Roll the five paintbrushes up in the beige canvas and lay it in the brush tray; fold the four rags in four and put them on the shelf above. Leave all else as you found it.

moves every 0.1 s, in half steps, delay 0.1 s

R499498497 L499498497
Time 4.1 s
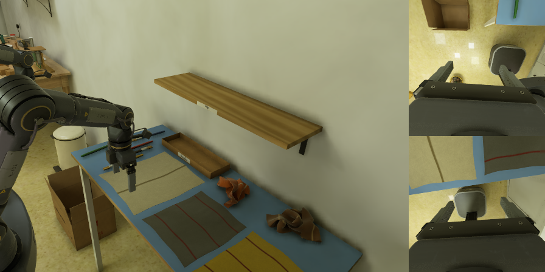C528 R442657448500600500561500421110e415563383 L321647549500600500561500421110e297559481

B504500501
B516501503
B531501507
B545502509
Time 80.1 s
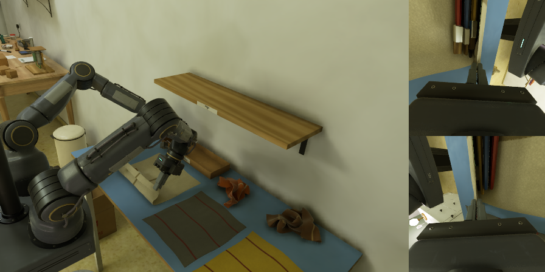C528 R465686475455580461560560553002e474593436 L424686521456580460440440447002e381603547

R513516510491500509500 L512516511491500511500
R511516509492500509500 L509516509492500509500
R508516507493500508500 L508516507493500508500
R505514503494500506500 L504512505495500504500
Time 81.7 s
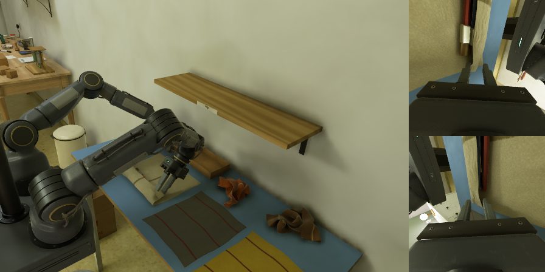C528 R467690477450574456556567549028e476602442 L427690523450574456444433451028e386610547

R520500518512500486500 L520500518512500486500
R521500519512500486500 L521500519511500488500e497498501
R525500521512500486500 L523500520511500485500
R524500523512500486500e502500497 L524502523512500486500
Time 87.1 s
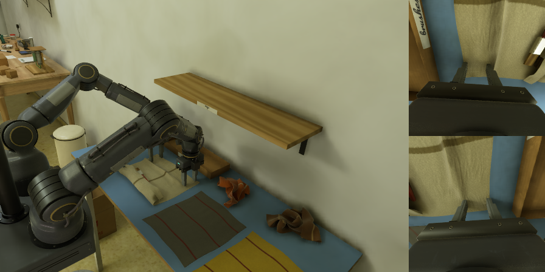C528 R495697503500600500575500566044e473595440 L454697544500600500425500434044e384602544

R498506499 L497506498500500500510
hold
R498506499500500500492 L498506499500500500494
L498506499499500502490
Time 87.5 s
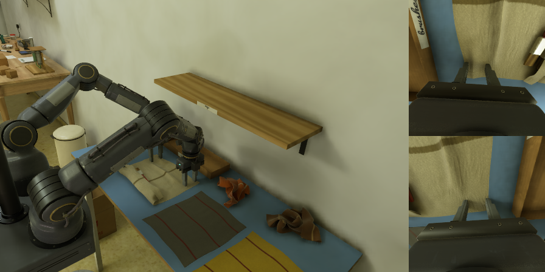C528 R495697503500600500575500566040e473596441 L454697544501600500425501434042e384602544

L497506496500500500490
L497506496500500500490
L497506498500500500490
hold
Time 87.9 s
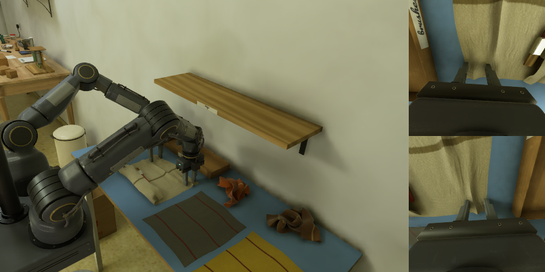C528 R495697503500600500575500566033e473596441 L454697544500600500425500434033e384602544

R497506496500500500495 L498506499500500500495
hold
hold
hold
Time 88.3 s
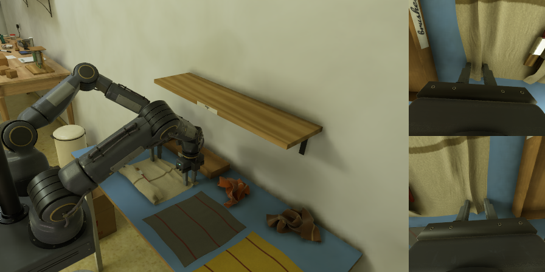C528 R495697503500600500575500566032e473596441 L454697544500600500425500434028e384602544

R498506499500500500493 L497506498500500500493
hold
hold
hold
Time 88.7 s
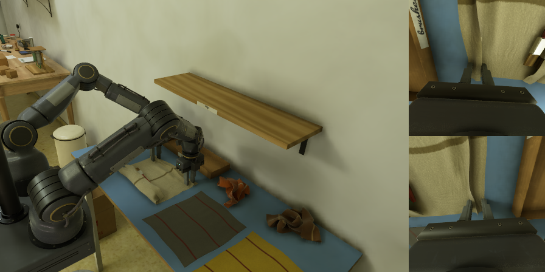C528 R495697503500600500575500566021e473596441 L454697544500600501425501434021e384602544

R497506496500500500494 L497504498500500500495
hold
hold
R497506496499500502494 L497504498499502502494
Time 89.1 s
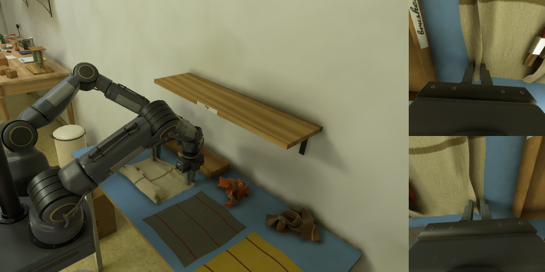C528 R495697503500600501575499566016e473596441 L454697544500600501425501434016e384602544

hold
L497504498500500500500
hold
R497506498500498500496 L497504498500500500495
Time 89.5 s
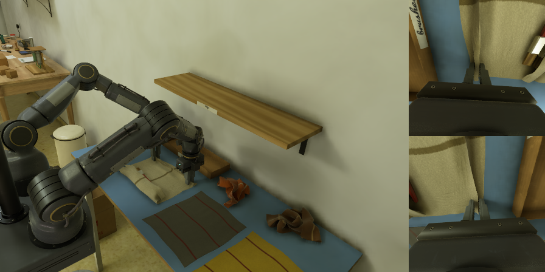C528 R495697503500600500575500566011e473596441 L454697544500600501425501434012e384602544

R497506498500500500504
R497504498500500500490
hold
L497504498500500500495
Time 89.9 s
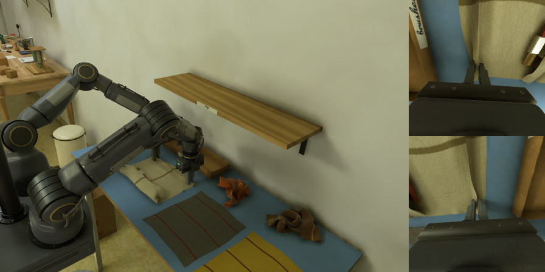C528 R495697503500600500575500566005e473596441 L454697544500600501425501434010e384601544

hold
hold
hold
hold
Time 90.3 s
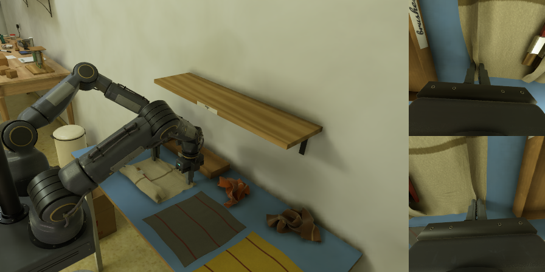C528 R495697503500600500575500566002e473596441 L453697544501600501425501434009e384601544

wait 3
R497490498503500495500 L496490495502500497500
R493476496508500491500 L494474494507500492500
R491464492510500490500 L492462493510500490500
R488460489510500490500 L489460491510500490500
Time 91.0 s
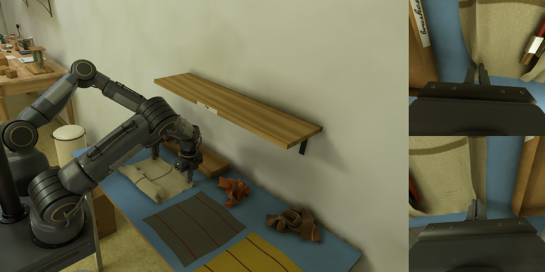C528 R494695502504600504575494566002e471592439 L453694544504600504425506434009e382598544

R483460486508500491500 L486462488509500489500
R479462481508500491500 L483462486508500491500
R471462474508500491500 L479462481508500491500
R465462469508500491500 L476462477508500491500
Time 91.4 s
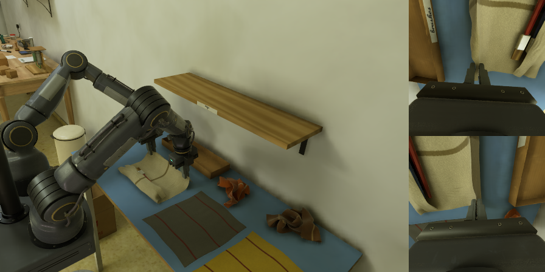C528 R490686499511599510574485565002e467583433 L450686541512599510426516435009e376589541

R461466467508500491500 L473466475509500491500
R461472464508500491500 L469470473509500491500
R461478464507500492500 L467478470507500492500e469470485
R460482466507500492500 L463482468506500494500
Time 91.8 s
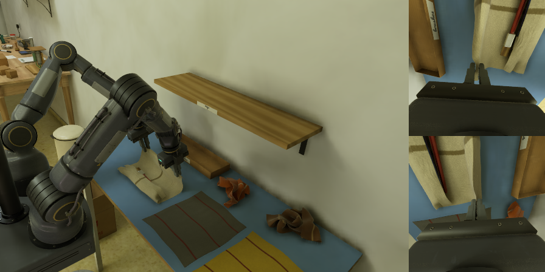C528 R483680492518597516573476564002e459573426 L444680536518597517427525436009e370580536

R459484463507500492500 L460486466506500494500
R457486462507500492500 L457488462506500494500
R455490461506500494500 L455490458507500492500
R455494461506500494500 L454494460506500494500
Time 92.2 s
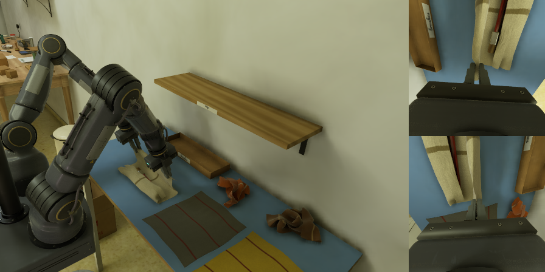C528 R474677484524595521571469563002e451565419 L436677528523595520429531437009e363573531

R455502461 L454500460
R455508461 L454508460501500498500
R456516459 L456516459
R457520462 L455520461
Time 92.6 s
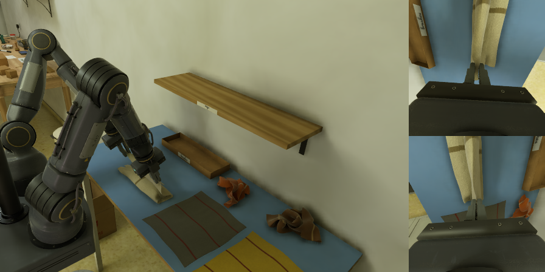C528 R466677477525594523571466562002e445561415 L427677521526594523430534438009e359568526

R457524462 L457524462
R461522467 L463524468
R465522469 L468522471
R469522473 L473520475
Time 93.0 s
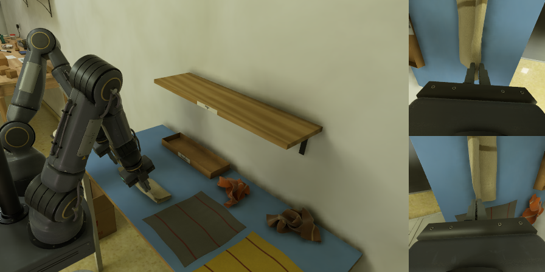C528 R456682469525594523571466562002e441560416 L418683513526594523430534438009e360566523

R473520475e500502516 L475520479
R474520476 L477520480
R478520478 L480518482
R480520482 L482518483
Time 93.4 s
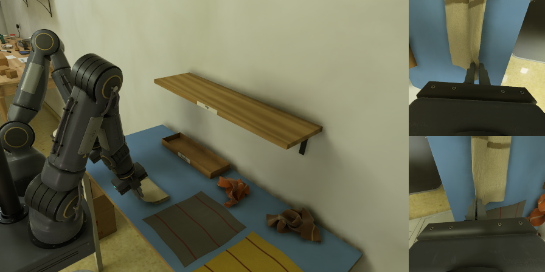C528 R451687464525594523571466562002e440560419 L413687508526594522430534438009e363567523

R483518486 L485518487
R485516487 L485518487
R486516488 L486516488
R486516488 L488516489
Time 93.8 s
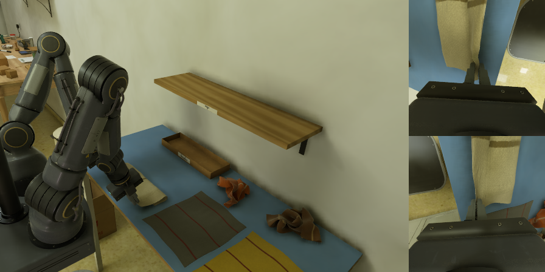C528 R447691461525594523571466562002e442562423 L410691506526594522430534438009e368569524

R490514490 L489516491
R492512493 L491514492
R496508495 L494508494
hold
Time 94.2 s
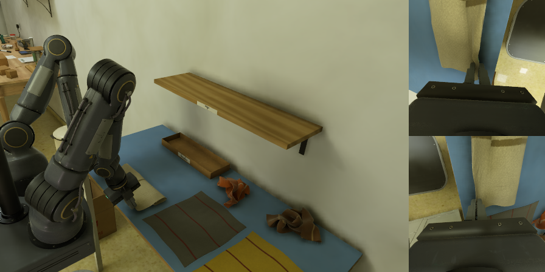C528 R446694459525594523571466562002e446564427 L408694504526594522430534438009e372572525

hold
hold
hold
R498498499501500498512 L497498498500500500510
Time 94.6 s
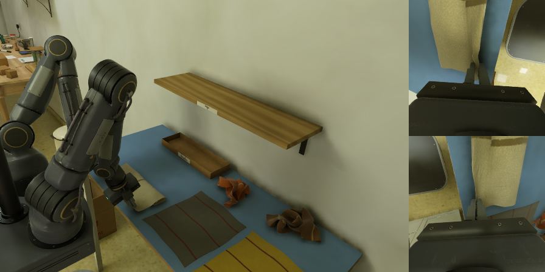C528 R445694459525594523571466562002e447565427 L408694504526594522430534438009e372572525

R497496498501500498526 L497496498500500500523
R496496495500500500500 L497496498
hold
hold
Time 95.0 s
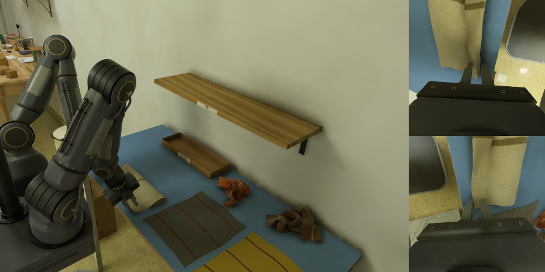C528 R445694459526594523571466562025e446565427 L408694504526594522430534438027e372572525

hold
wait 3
R494484494499500502500 L492480493499500502500
R490470490496500503500 L488464489498500503500
R489462487496500503500 L489458487498500503500
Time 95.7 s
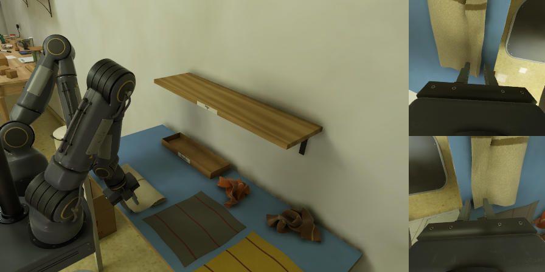C528 R445693459525594522571467562028e445563425 L407693503525594522429533438032e370570524

R494466490495500504500 L494466490495500504503
R499470493494500506500 L499478493495500504500
R503474495496500507503e483488456 L503488495495500504510
R508476491496500507500e491494454 L507496495494500506500
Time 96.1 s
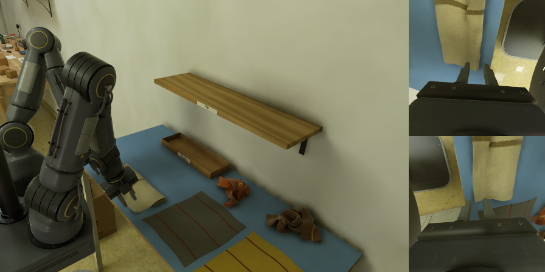C528 R444686457522596519572471563028e437558414 L406685501522595520429530437032e361565520

R512478486493500508505 L512498495494500506516
R522478480491500509500 L517500494494500506500
R529478477493500508507 L523500492494500506506
R535480471493500508500 L530500492494500506500
